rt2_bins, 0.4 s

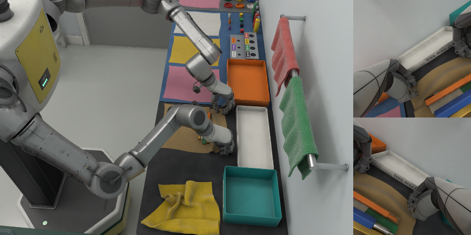R 714 -45 14, 1 8 -100, 100 -4 0, 0, tips 19 51 129, 24 60 133, 6 60 132, -11 61 131. L 721 136 16, 0 -9 -100, -100 4 0, 8, tips 17 -40 135, 25 -63 136, 6 -66 135, -11 -60 131. Base. Camera 608 -766 1036, -5 64 -77, 100 7 0

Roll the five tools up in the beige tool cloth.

0 127 128 129 128 128 128 255 128 131 128 128 126 128 128 126 128 128 126 128 127 128 128 128 128 128 255 129 123 128 128 133 127 128 131 128 128 133 128 128 128 128
